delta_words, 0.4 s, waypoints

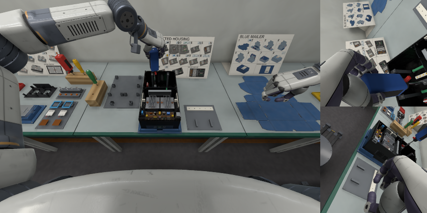R 431 335 266, 0 100 0, -100 0 9, 9, tips 17 30 107, 18 64 108, 6 44 74, -10 40 66, -21 39 60. L -27 286 507, -10 90 42, -97 -1 -23, 36, tips 15 -20 124, 21 -71 126, 4 -70 125, -13 -70 122, -28 -66 109. Base. Head 0 54. Camera 611, 0 81 58, 100 0 0

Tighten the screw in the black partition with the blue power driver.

R left 1 open 1t500499500i500500500m500500500r500500500l500500500 L up 5 near 1 ccw 1 close 16t501464488i500521494m501510497r501506498l500501500 B500500501 E500500
